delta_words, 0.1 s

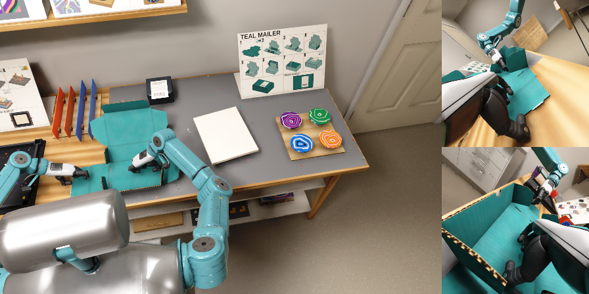R -306 1088 641, 2 100 1, -100 3 -9, 30, tips 16 16 107, 16 78 107, 6 44 74. L -568 1080 595, 23 97 5, -95 24 -20, 32, tips 16 -14 107, 16 -78 108, 6 -44 74. Base. Camera 1887, 0 82 58, 100 0 0

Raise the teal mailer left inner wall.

R right 1 down 12 tipright 2 open 7t501500500i497515505m500500500 L right 6 up 10 away 2 tipaway 0 close 2t500498499i500500500m500500500 B500500500
